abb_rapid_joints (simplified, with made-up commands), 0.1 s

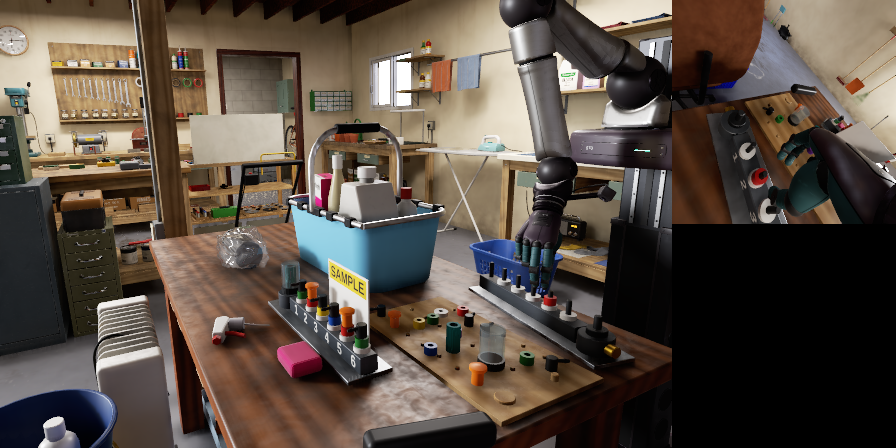R joints 9 64 7 129 -19 -46 -17, 393 57 107, 0 0 -100, 90 43 0, 37, tips 15 21 124, 24 73 125, 6 73 125, -10 40 63, -21 39 59. Torso joints 845. Base. Camera 1165 652 435, -44 -87 -22, -89 45 -3
MoveAbsJ [9.5,64.1,7.0,129.1,-18.6,-46.0,-17.0], v10, fine, tool0;
g_MoveTo 37.4;
Set_thumb [15.3,20.7,124.4];
Set_index [23.9,73.0,125.5];
Set_middle [6.3,73.2,125.4];
Set_ring [-9.9,40.2,63.4];
Set_little [-21.1,39.3,58.6];
Set_torso [845.1];
Set_base [0.0,0.0,0.0];

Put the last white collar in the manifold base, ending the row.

MoveAbsJ [9.0,62.2,7.5,128.5,-9.2,-45.4,-13.8], v150, fine, tool0;
g_MoveTo 37.3;
Set_thumb [15.4,20.6,124.5];
Set_index [23.9,73.5,125.5];
Set_middle [6.3,73.9,125.5];
Set_ring [-9.9,40.2,65.4];
Set_little [-21.0,39.8,58.4];
Set_base [-0.1,0.0,0.0];
